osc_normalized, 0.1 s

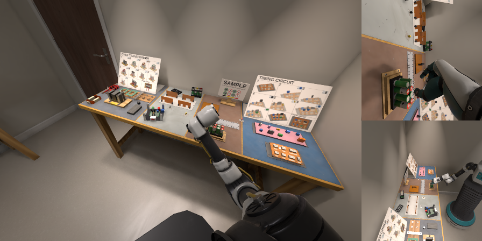R 457 -476 109, -7 -66 -75, 98 -18 7, 19, tips 15 23 125, 15 71 125, 7 44 74, -10 40 66, -21 39 60. Base. Head -30 38. Camera 106 -47 567, 63 -39 -67, -50 -87 4

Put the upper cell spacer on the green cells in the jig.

[0.033, -0.016, 0.013, 0.080, -0.060, -0.062, 0.12, 0.000, 0.000, 0.000, 0.000, 0.000, 0.000, 0.000, 0.000, 0.000, 0.000, 0.000, 0.000, 0.000, 0.000, 0.000, 0.000, 0.000, 0.000, 0.000, 0.000]
